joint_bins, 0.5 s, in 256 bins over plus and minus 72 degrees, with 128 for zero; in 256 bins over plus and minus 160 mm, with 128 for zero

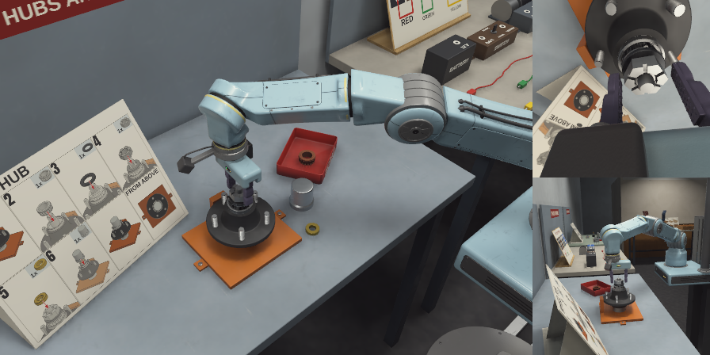R joints -50 67 -12 34 -17 97 107, 547 519 1016, -1 0 -100, -100 6 1, 50. Torso joints 591. Base. Camera -82 948 1755, 56 -46 -69, -64 -77 0

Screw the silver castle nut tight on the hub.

129 134 140 114 113 137 35 177 128 128 128 128
